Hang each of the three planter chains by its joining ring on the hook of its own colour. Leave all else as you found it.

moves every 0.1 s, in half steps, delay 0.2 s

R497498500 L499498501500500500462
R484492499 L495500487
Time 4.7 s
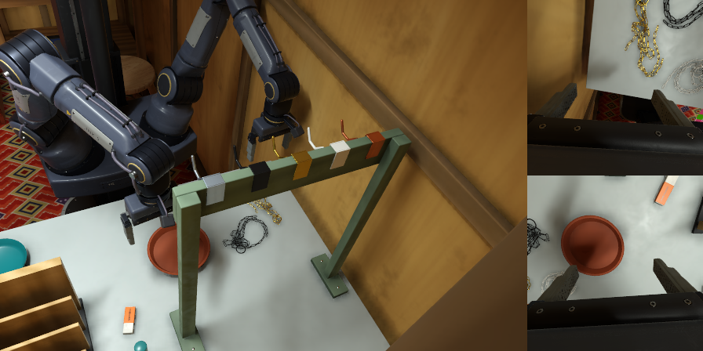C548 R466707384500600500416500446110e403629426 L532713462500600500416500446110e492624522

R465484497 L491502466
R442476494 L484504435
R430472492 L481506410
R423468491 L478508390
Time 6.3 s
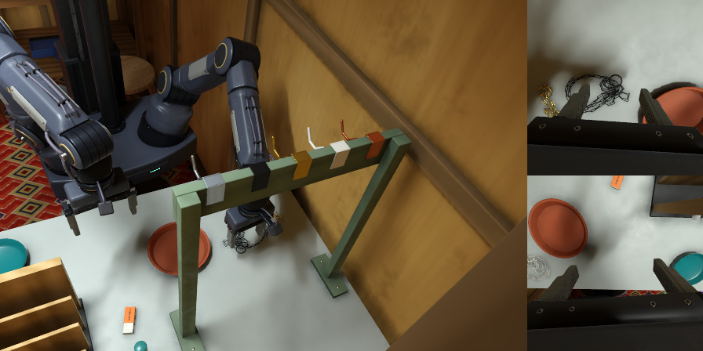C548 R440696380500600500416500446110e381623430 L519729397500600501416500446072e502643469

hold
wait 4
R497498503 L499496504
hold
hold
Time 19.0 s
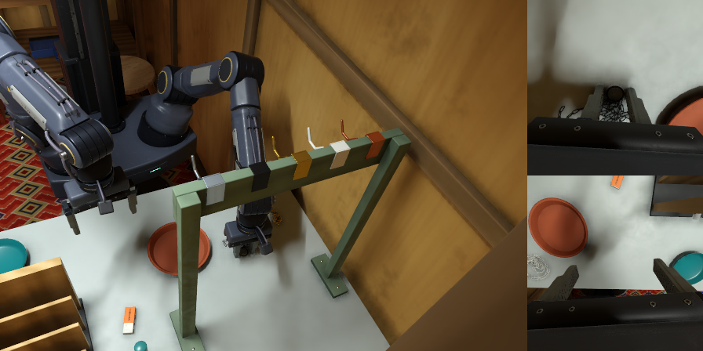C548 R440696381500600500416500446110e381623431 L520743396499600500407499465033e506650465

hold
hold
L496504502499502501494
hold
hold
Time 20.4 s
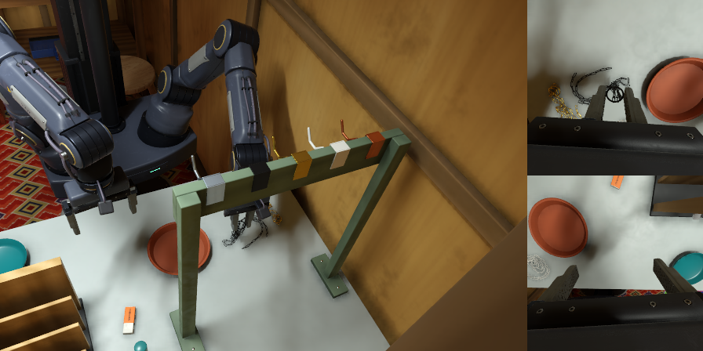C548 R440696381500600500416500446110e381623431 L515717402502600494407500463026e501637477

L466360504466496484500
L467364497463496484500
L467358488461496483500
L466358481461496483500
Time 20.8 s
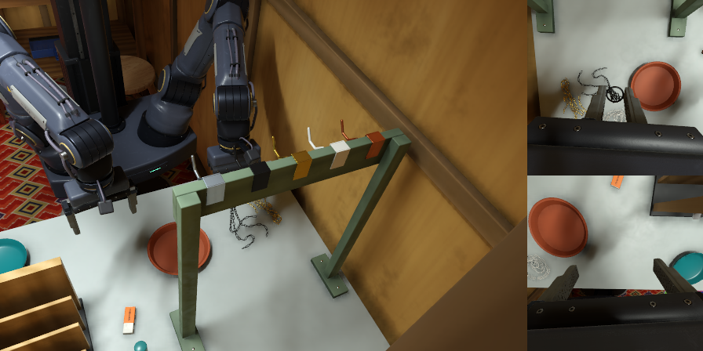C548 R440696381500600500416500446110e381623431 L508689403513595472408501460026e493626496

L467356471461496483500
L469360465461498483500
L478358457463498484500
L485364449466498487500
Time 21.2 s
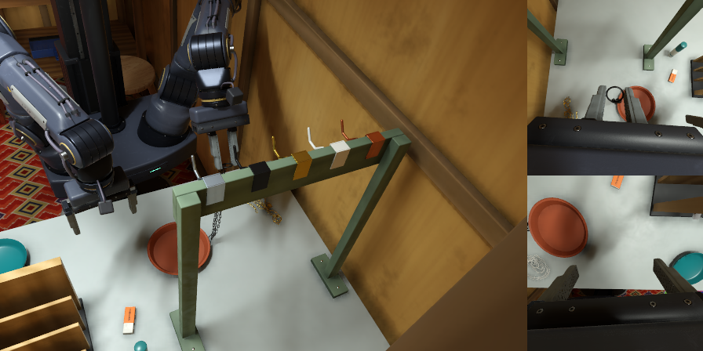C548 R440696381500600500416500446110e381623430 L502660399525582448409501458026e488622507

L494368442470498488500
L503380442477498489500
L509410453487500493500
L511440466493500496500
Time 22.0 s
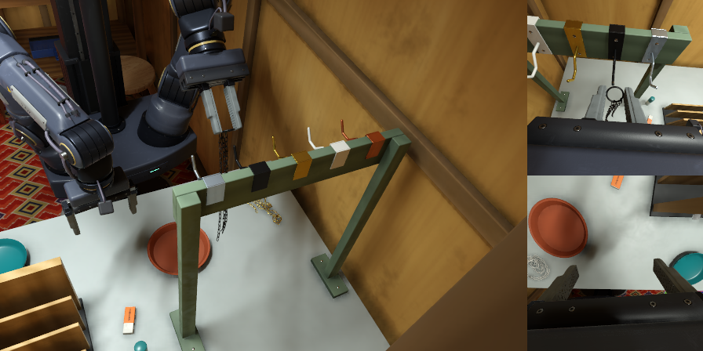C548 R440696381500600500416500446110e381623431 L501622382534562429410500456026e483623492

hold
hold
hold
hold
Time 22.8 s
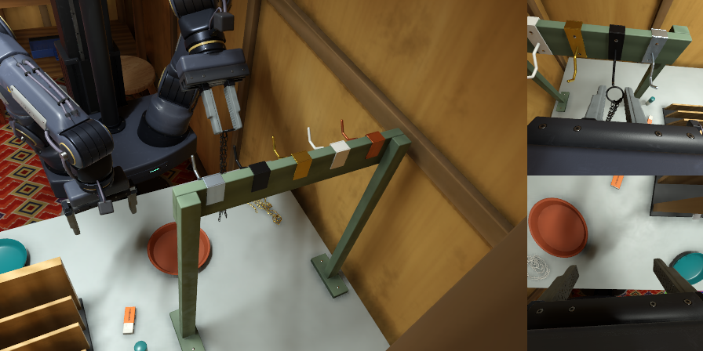C548 R440696381500600500416500446110e381623431 L501622382534562429410500456026e483623492

hold
hold
L508506488
L516514477
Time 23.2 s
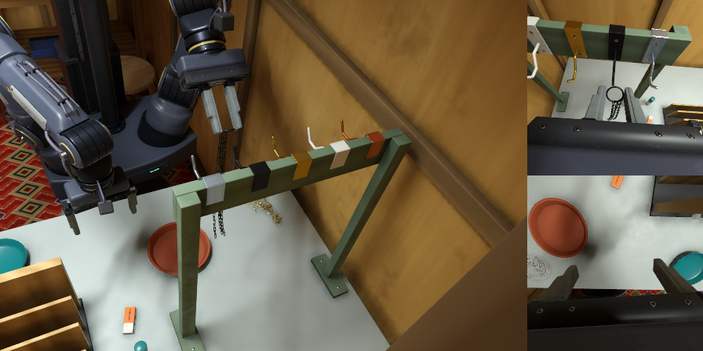C548 R440696381500600500416500446110e381623431 L501622382534562429410500456026e483623492

L519522474
L514520480
L511522486
L508522486
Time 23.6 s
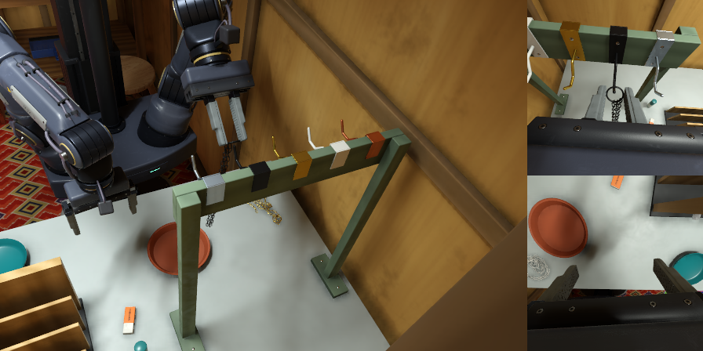C548 R440696381500600500416500446110e381623431 L504626377534562429410500456026e483624489

L507520487496500499500
L505516489490498496500
L505510491483498492500
L504506493477500489500
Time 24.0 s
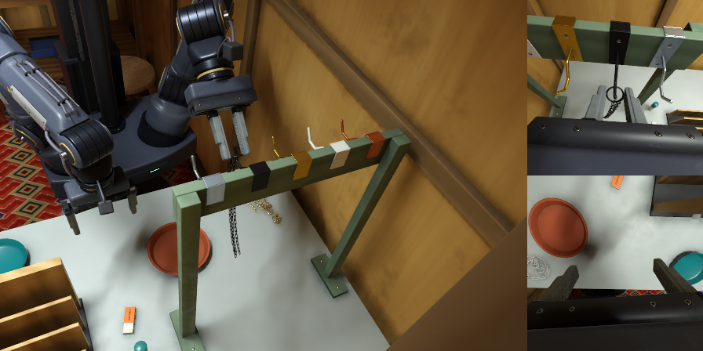C548 R440696381500600500416500446110e381623431 L506631374536559428410500456026e485625489

L504504493478500488500
L501502496483502492500
L499500499490502496500
L499500501496500499500
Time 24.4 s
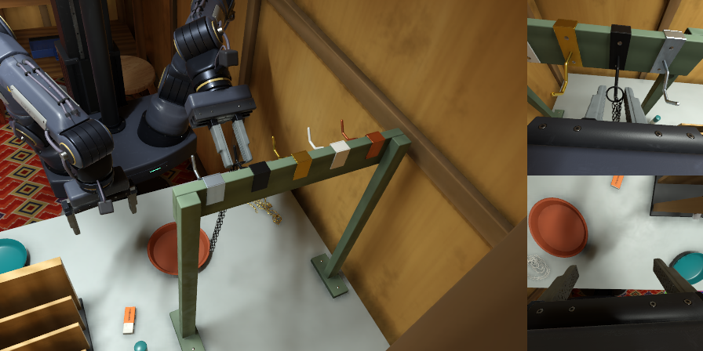C548 R440696381500600500416500446110e381623431 L507632372539547421410500456026e485623494

hold
hold
hold
hold
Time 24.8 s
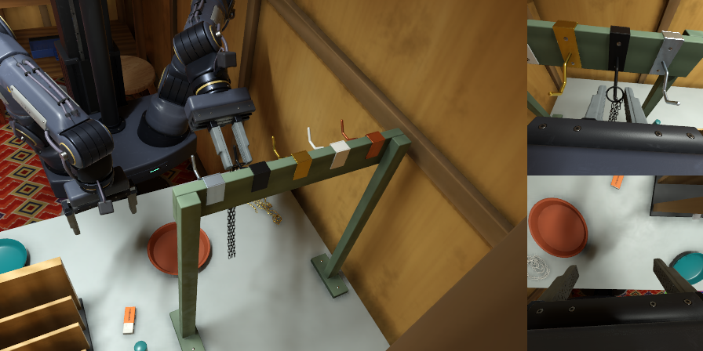C548 R440696381500600500416500446110e381623431 L507632372539544419410500456026e485623496

hold
hold
hold
hold
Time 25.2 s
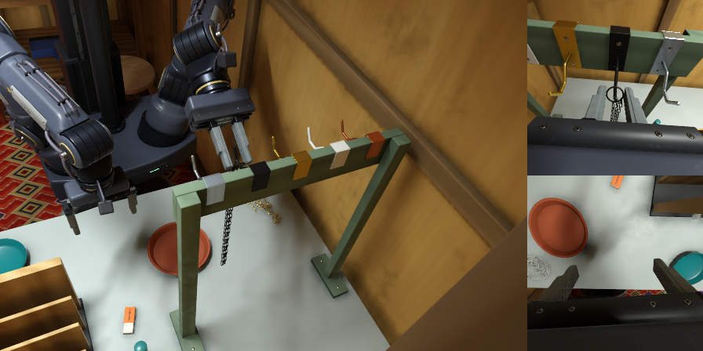C548 R440696381500600500416500446110e381623431 L507632372539544419410500456026e485623496

L500498503
hold
hold
hold
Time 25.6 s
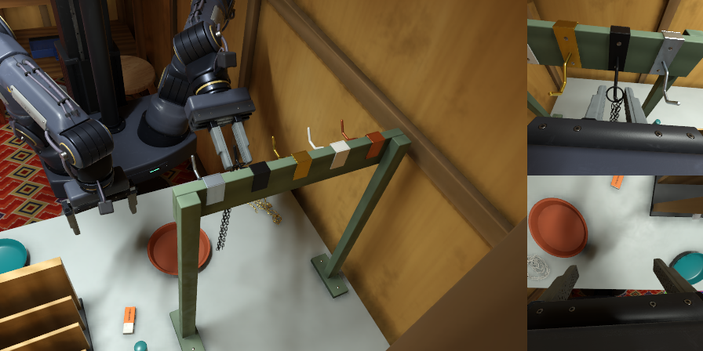C548 R440696381500600500416500446110e381623431 L507632372539544419410500456026e485623496

hold
L499498501500500500516
hold
hold
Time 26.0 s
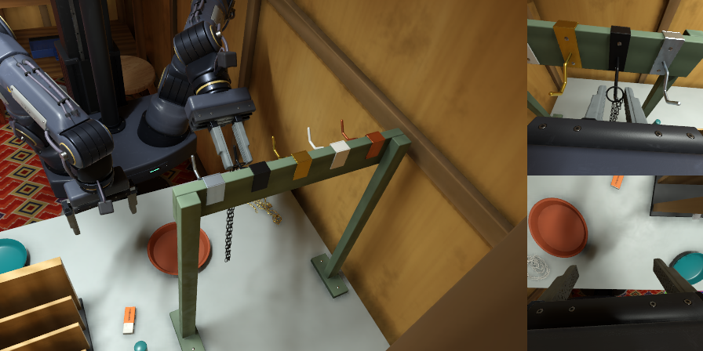C548 R440696381500600500416500446110e381623431 L507632372539544419410500456026e485623496

hold
hold
hold
hold
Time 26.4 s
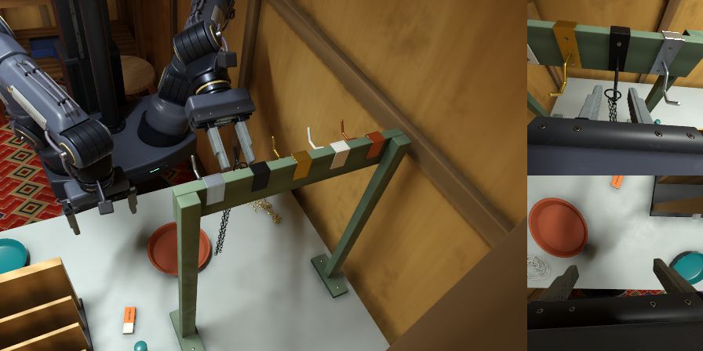C548 R440696381500600500416500446110e381623431 L507632372539544419410500456042e485623496

hold
hold
hold
hold
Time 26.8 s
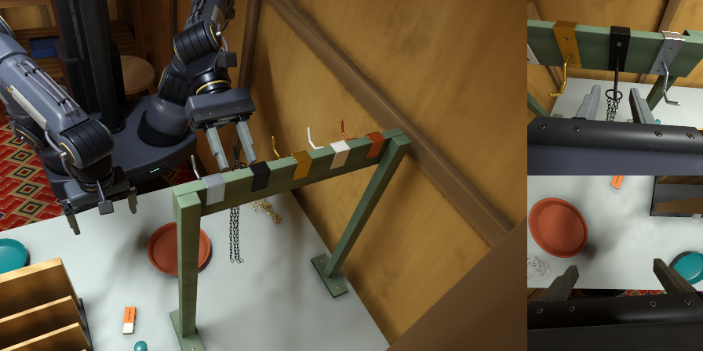C548 R440696381500600500416500446110e381623431 L507632372539544419410500456042e485623496

L488488524499500499523
L478478546
L469480567500500500500
L465498577504502501500
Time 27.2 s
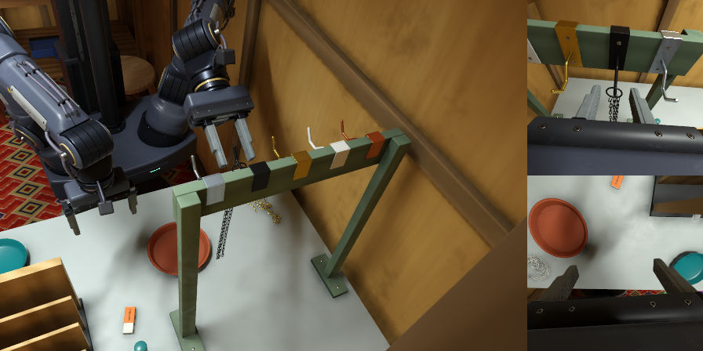C548 R440696381500600500416500446110e381623431 L506631374540544419410500456042e485623497

L461532590518506498500
L461562596532512492500
L465578586545522482500
L473578571549532475500
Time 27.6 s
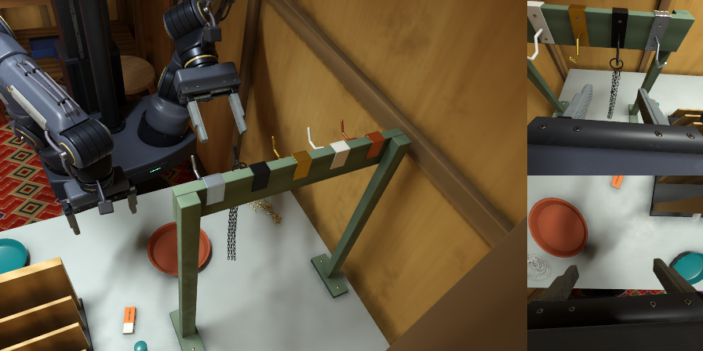C548 R440696381500600500416500446110e381623430 L498636393537552423409507460065e485621515

L479580560552540472500
L483576553550542473500
L486574547549546475500
L487572543548548476500
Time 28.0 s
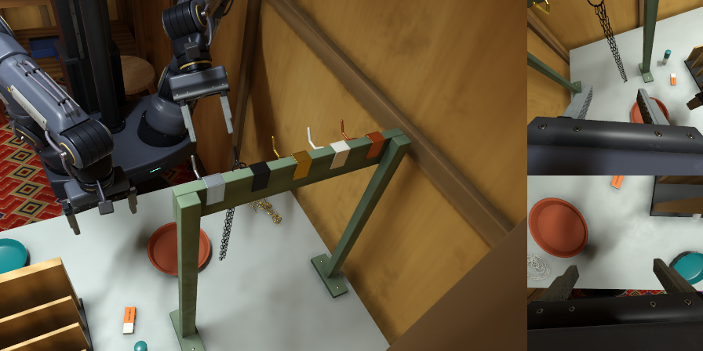C548 R440696381500600500416500446110e381623430 L493651406531569435406533491065e486621521

L487568540545550476500
L487566537542552479500
L488566536542554482500
L491566533541556483500
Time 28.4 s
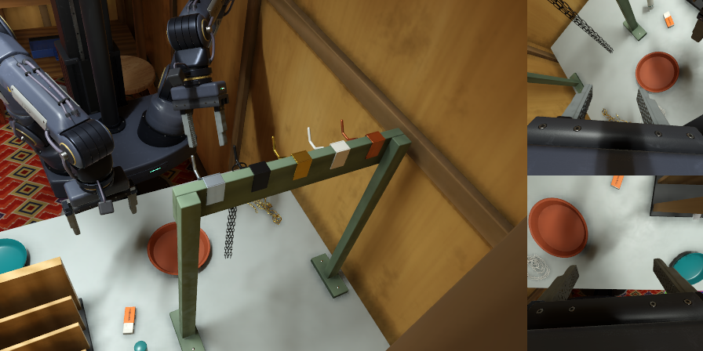C548 R440696381500600500416500446110e381623430 L491664413524582448415544530065e486621521

L492566531538556486500
L492566531536558488500
L491566530535562489500
L491568530534562494500
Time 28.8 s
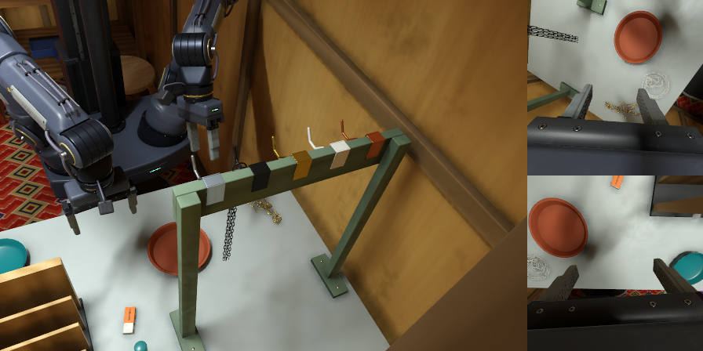C548 R440696381500600500416500446110e381623430 L489678419516592464440538570065e487621519

L494568527531562496500
L492570526530564498500
L494570524527564501500
L492576526526566502500
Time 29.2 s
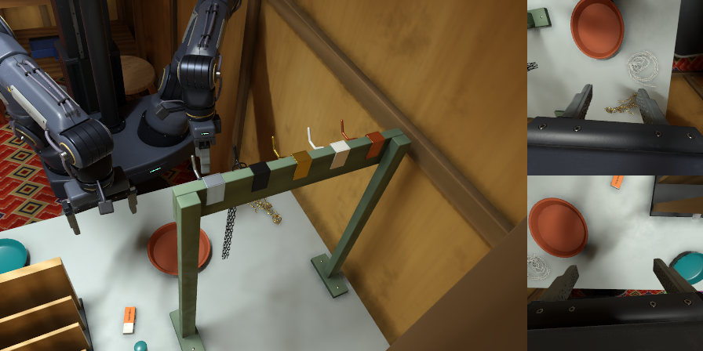C548 R440696381500600500416500446110e381623430 L488694425508598483484518597065e489622512

L495580523523566505500
L493586521520566505500
L496594516511564503500
L496598513504556501500
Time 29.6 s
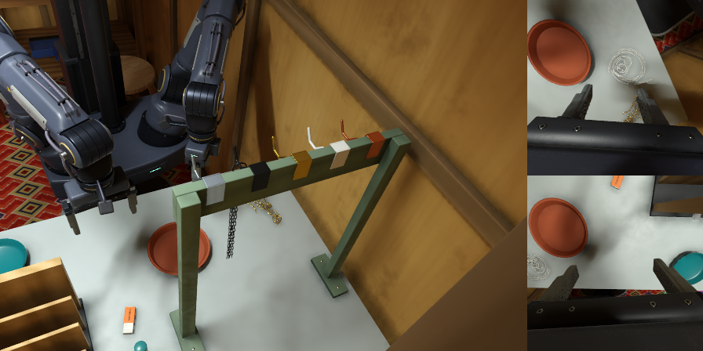C548 R440696381500600500416500446110e381623430 L487711430501600498530501595065e492624504

L499584510500540500500
L499562507500522500500
L500532503
L499510501500502500500
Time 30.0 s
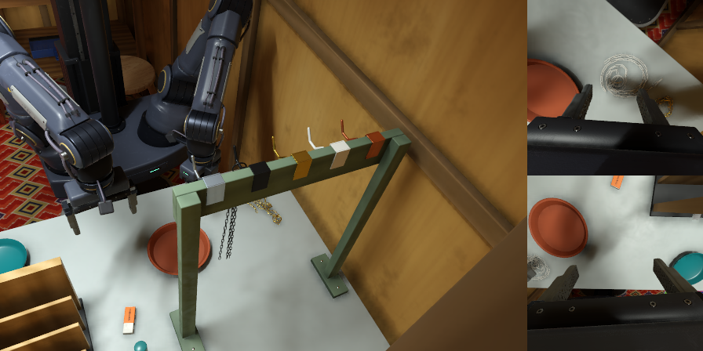C548 R440696381500600500416500446110e381623431 L486727432500600500556500583065e495626498

hold
hold
hold
hold
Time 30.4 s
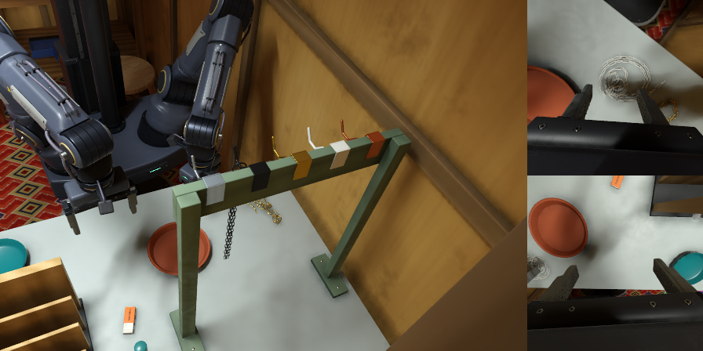C548 R440696381500600500416500446110e381623431 L486730432500600501558500581065e496627496

hold
hold
hold
L503522497497508500500
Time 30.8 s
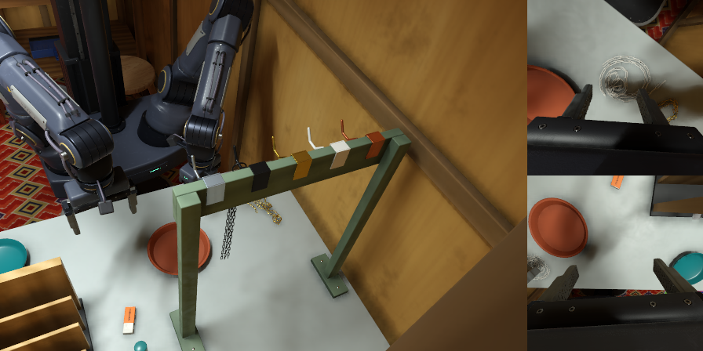C548 R440696381500600500416500446110e381623431 L486729432500600501558500581065e496627496

L507546496497516500500
L507554496500518500500
L506546497500514500500
L501536499499508499500
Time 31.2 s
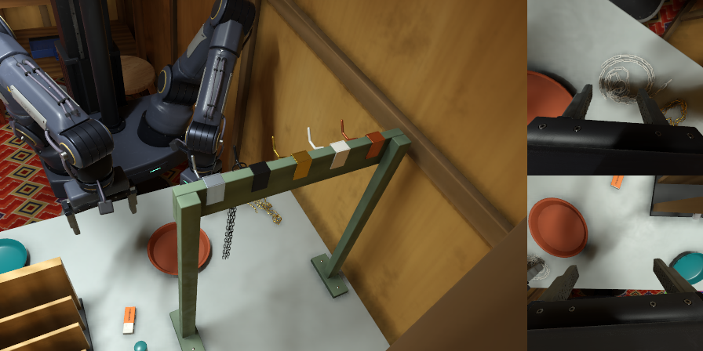C548 R440696381500600500416500446110e381623431 L487736431500600500564500577065e497628493

L501530501
L499518501
hold
L499500501
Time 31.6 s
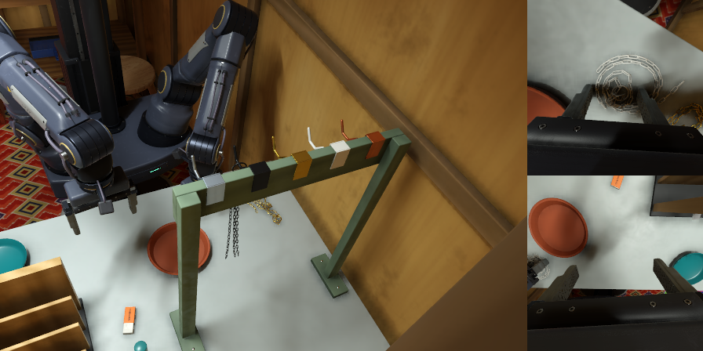C548 R440696381500600500416500446110e381623431 L488743430500600499567500574065e499631487

hold
hold
hold
hold
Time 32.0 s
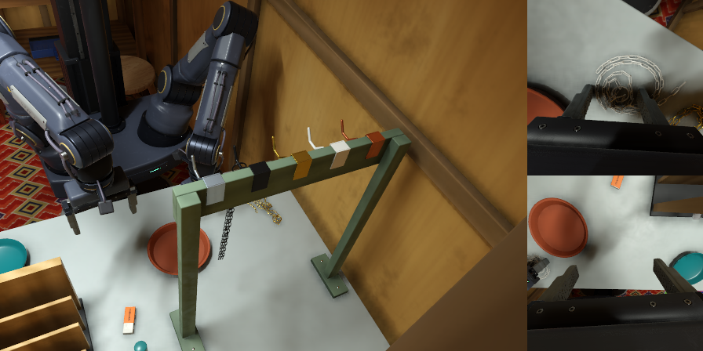C548 R440696381500600500416500446110e381623431 L488743430500600499567500574065e499631487

hold
hold
L504498507500500500468
L509498511
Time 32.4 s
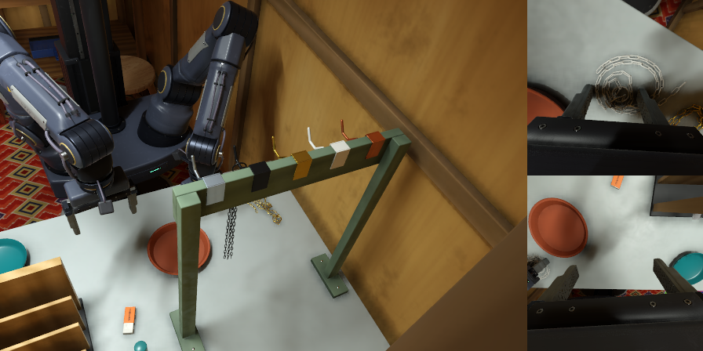C548 R440696381500600500416500446110e381623431 L488743430500600499567500574065e499631487

L509498511
hold
hold
hold
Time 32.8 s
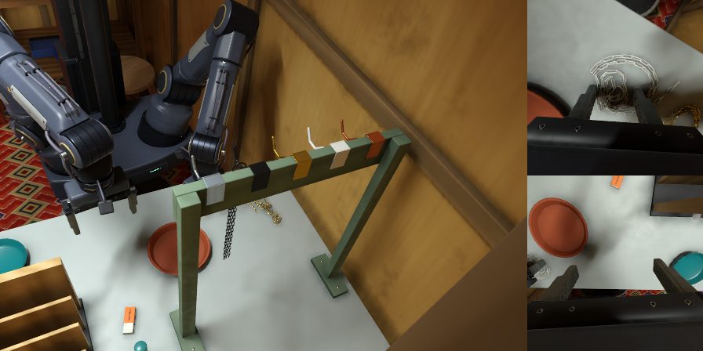C548 R440696381500600500416500446110e381623431 L489743432500600499567500574040e500631489

hold
hold
hold
L499500501
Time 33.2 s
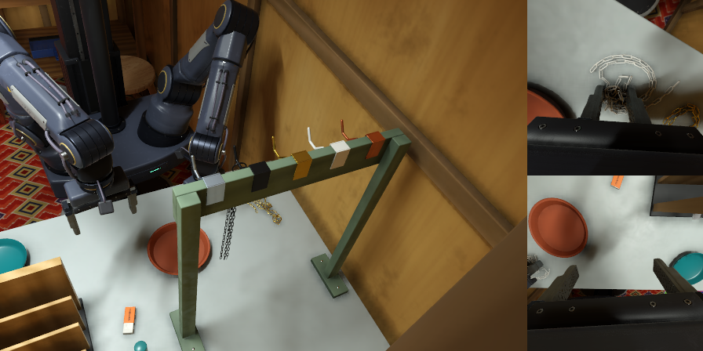C548 R440696381500600500416500446110e381623431 L489743432500600499567500574033e500631489

hold
hold
hold
hold
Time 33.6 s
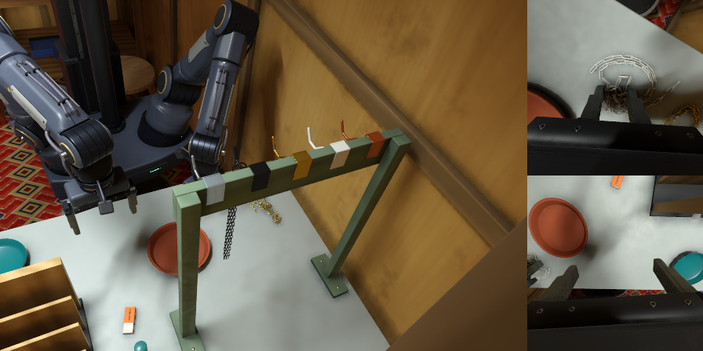C548 R440696381500600500416500446110e381623431 L489743432500600499567500574033e500631489

hold
L499498501500500500488
hold
hold
hold
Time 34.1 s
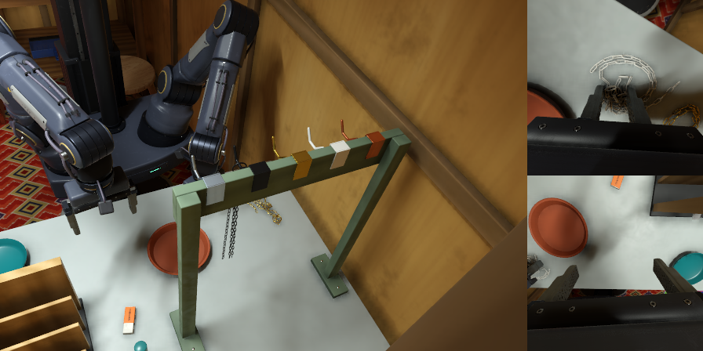C548 R440696381500600500416500446110e381623431 L489743432500600500567500574032e500631489

hold
hold
hold
hold
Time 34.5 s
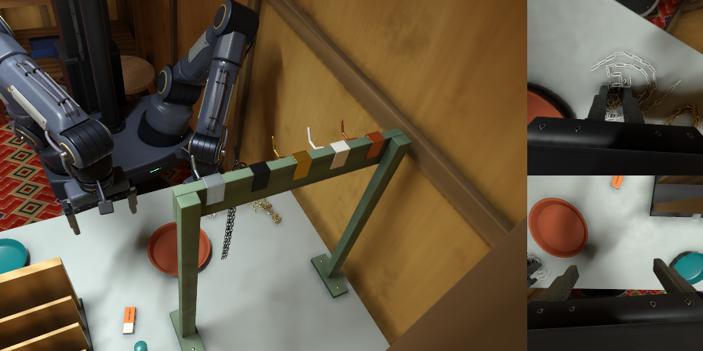C548 R440696381500600500416500446110e381623431 L489743432500600500567500574021e500631489

hold
hold
hold
hold
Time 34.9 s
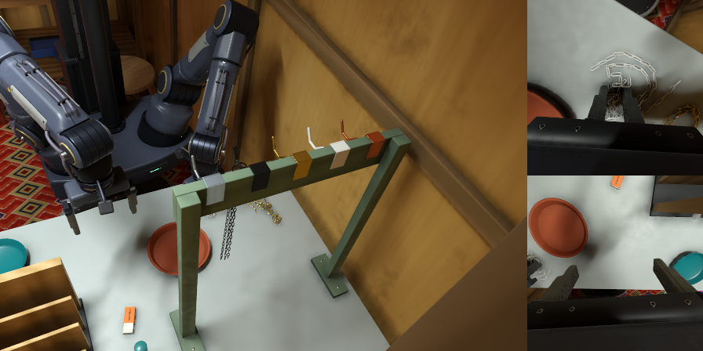C548 R440696381500600500416500446110e381623431 L489743432500600500567500574021e500631489

hold
hold
hold
hold
